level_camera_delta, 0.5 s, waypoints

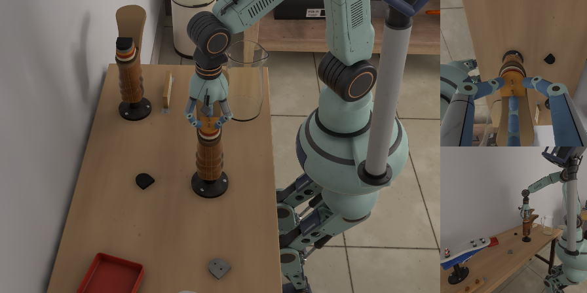R -19 872 883, -1 100 -1, -83 0 55, 35, tips 0 -26 146, 22 13 146, -21 12 146. Base. Camera 1144, 1 74 67, 100 -1 0

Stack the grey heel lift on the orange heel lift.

R500500500500499500526t500488501i511506501m488507501 B499500500
